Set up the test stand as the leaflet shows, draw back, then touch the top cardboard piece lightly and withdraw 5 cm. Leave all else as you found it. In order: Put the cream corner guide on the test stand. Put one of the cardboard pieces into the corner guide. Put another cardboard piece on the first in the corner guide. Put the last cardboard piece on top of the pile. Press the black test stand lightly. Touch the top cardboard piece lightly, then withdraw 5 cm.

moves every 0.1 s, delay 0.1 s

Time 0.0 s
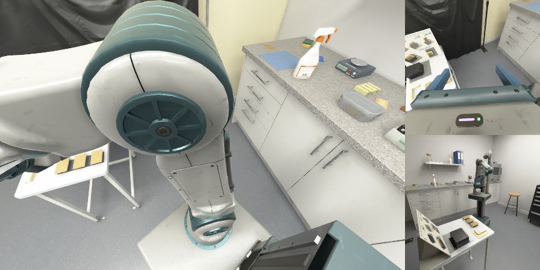C549 R415580324508554584600499492110e493516285

hold
B503500504
B509500514
B519501530
B528501545
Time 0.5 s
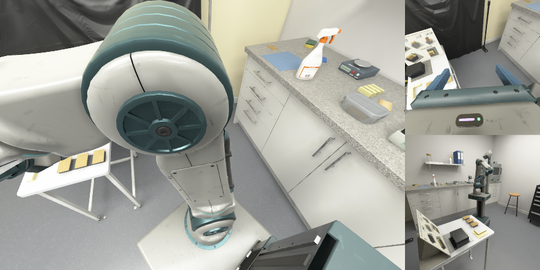C549 R415580324508554584600499492110e492516285

R499500500 B537502557
B543503565
R499500499 B548503574
B550504576
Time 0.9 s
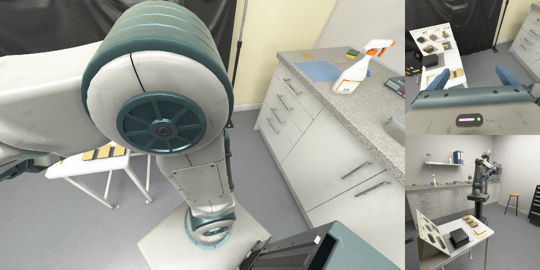C549 R415580324508554584600499492110e494516284

B550504577
B549504575
B545503567
B540502559
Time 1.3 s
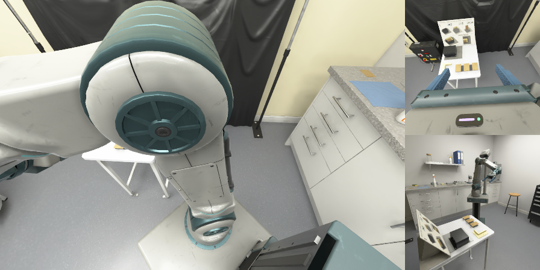C549 R415580324508554584600499491110e494516283

B532502549
R501500500 B524501537
B515501522
hold
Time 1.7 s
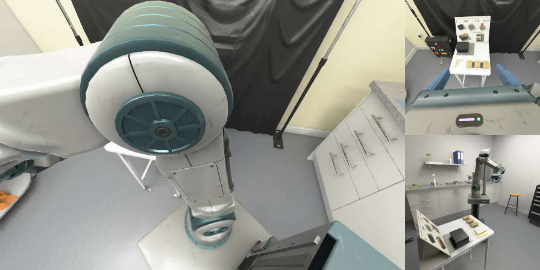C549 R415580324508554584600499491110e493516285

R501500501
hold
hold
hold
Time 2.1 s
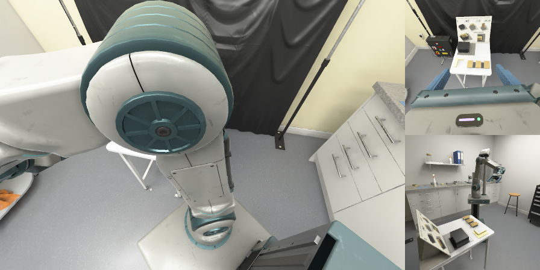C549 R415580324508554584600499491110e492516285

hold
B500500500
R499501501
R495503503499499499500
R489507507499497499500
R482511513498494498500
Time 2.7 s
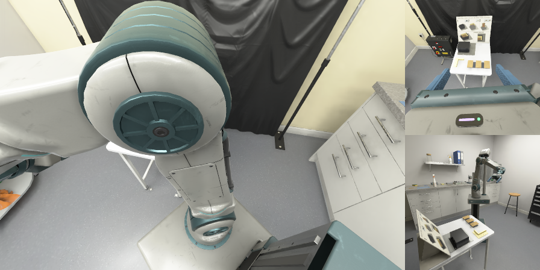C549 R414580325507554584600499492110e492517285

R476516518497492497500
R470521523496490496500
R465526528495488496500
R462531534495486495500e471507510
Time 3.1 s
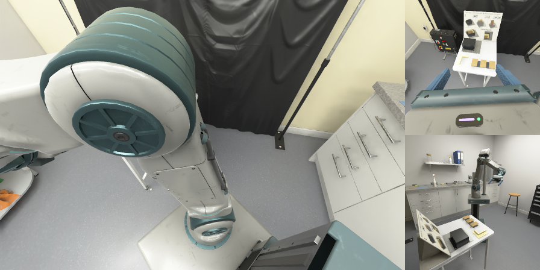C549 R403588333500558582600493505110e482518285

R460535540495484495500e468510515
R459541545494482494500e466512519
R460545549493480494500e466514523
R463548553493478495500e467516529
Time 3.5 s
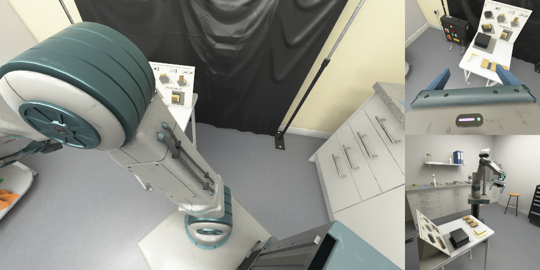C549 R388601348489564576596487524110e472522290

R468551556494477496500e469519534
R474553556494476497500
R480554556494476498500
R487554555494476499500
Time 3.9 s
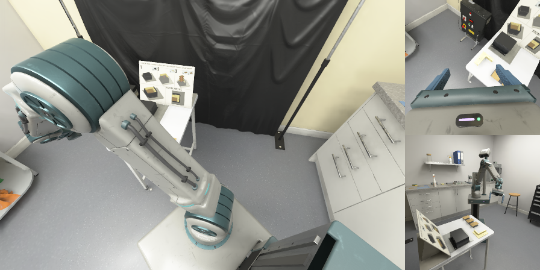C549 R374624373470572562581485557110e456532308

R495553553495476501500
R503551549495477503500
R509547545496478505500e498530550
R513542540497480506500e503530548
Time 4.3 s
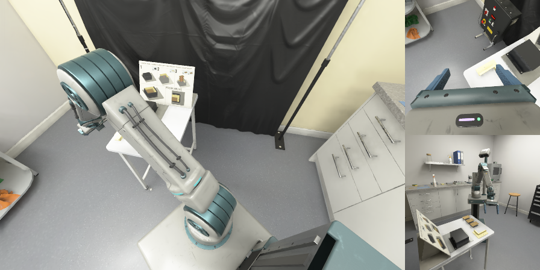C549 R373646394451575544558490581110e452544330

R517537535498482507500e507529545
R520532529498483508500e511528542
R522528525499485509500e513526538
R521522520500488509500e514523533
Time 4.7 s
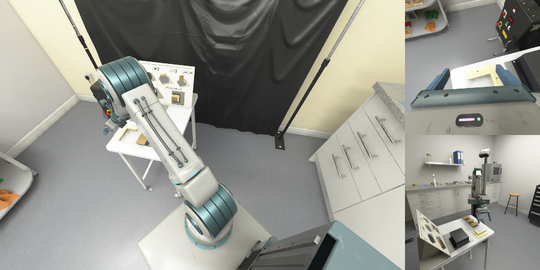C549 R379660407437572530539496592110e455553343

R519518516500491508500e514520527
R516513512500493506500
R513510508500494505500
R509506505500496504500
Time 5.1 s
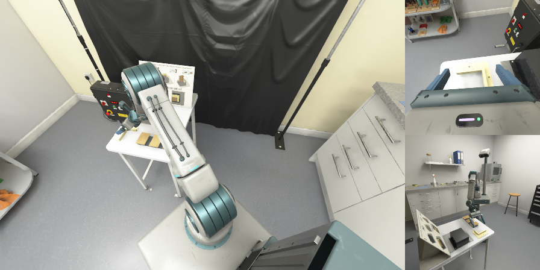C549 R387668414425564519525500597110e461563356

R505503503
hold
hold
R498505504500500500460
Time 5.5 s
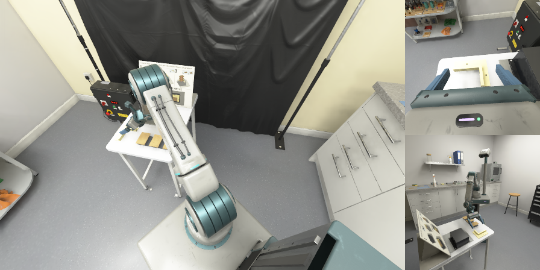C549 R389669416423562517522500597110e462564358

R496511509500500500460
R493519514500500500460
R492523517501500500462
R493523513
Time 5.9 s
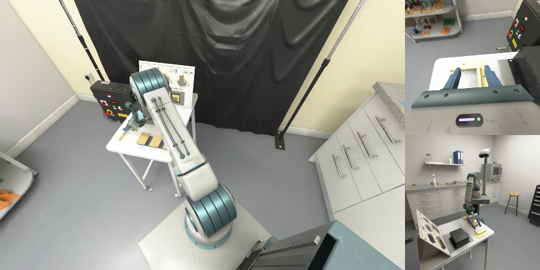C549 R387674420423562517522500598038e460572361

R496520508
R498514503
R499510501
R499505500
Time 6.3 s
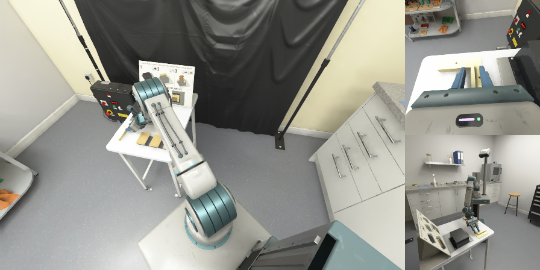C549 R385682423423561518522500598032e459578363

hold
hold
R500499500500500500468
hold
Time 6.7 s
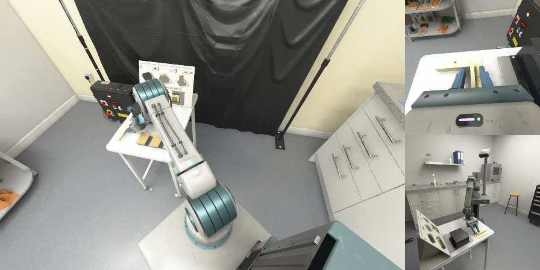C549 R385683423423561518522500598032e458579363

hold
hold
hold
hold
R501492500500504500500
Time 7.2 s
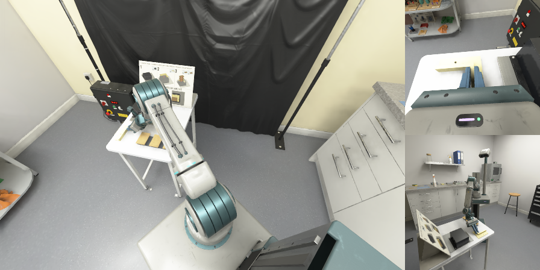C549 R385683423423561518522500598008e458579363

R501483500500508500500
R500472501500513500500
R501469504500517500500
R505473508500519500500
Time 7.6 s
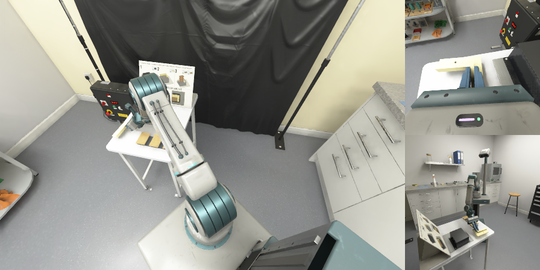C549 R385673423427561531539500592008e458569358

R508481512500520500500
R509487514500521500500
R509488515500521499500
R510489515500520499500
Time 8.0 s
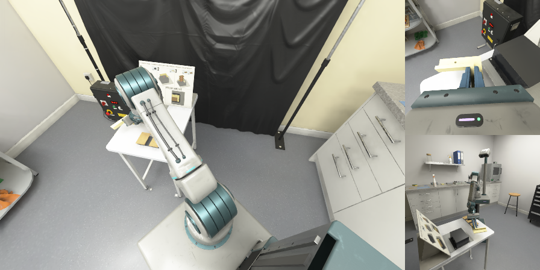C549 R388667428437561548560500580008e455564352

R511488516500520500500
R511489516501521500500
R511489516501521500500
R511491516501521499500
